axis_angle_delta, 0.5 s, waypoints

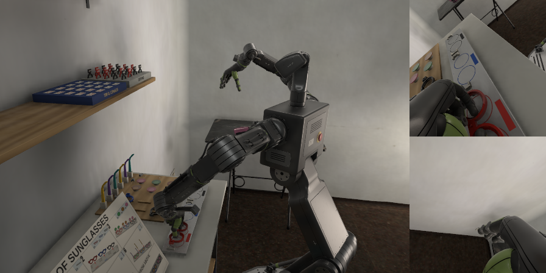R 481 -178 453, 0 0 -100, 100 0 0, 96, tips 15 -12 123, 21 106 124, 4 106 125, -13 107 122, -28 104 102. L 223 498 28, -1 -1 -100, -49 87 0, 11, tips 18 -28 107, 18 -64 108, 6 -44 68, -10 -42 60, -21 -41 55. Base. Camera -480 1206 782, 60 -73 -34, -77 -64 1

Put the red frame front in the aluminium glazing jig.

right position: 0.0 0.0 0.0
left position: 0.1 0.1 -1.9; rotation: -0.63 0.41 -0.66 1.1; gripper: 0.8; thumb: -0.1 -0.1 -0.1; index: 0.0 0.2 -0.1; middle: 0.0 0.0 -0.1; ring: 0.0 0.1 0.0; little: 0.1 0.1 -0.1
base: 0.0 0.0 0.0
